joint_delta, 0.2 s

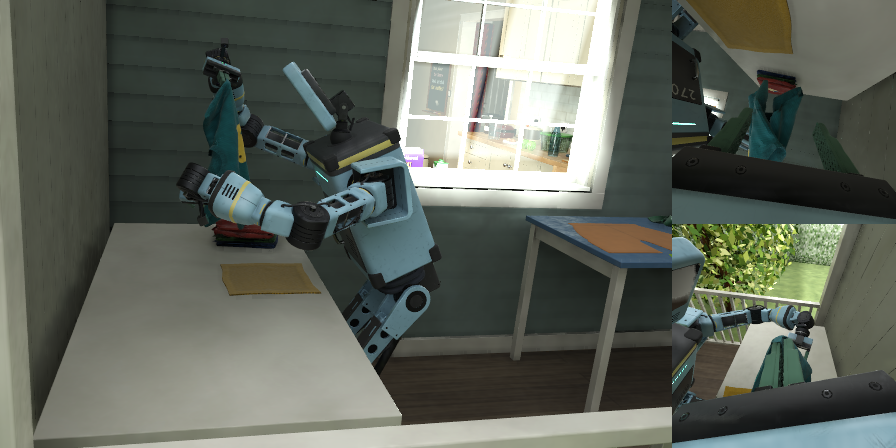R joints 128 24 -42 76 124 -79 -39, 480 -39 1415, -4 95 -32, 94 14 30, 2. L joints 104 46 -62 80 135 -86 -68, 533 181 1085, -22 -83 -50, 97 -26 0, 79. Torso joints 414. Base. Camera 639 1944 1514, -26 -93 -26, -97 25 8

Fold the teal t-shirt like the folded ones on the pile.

R497491507482514480479498 L493490504496513490494500 B500500500
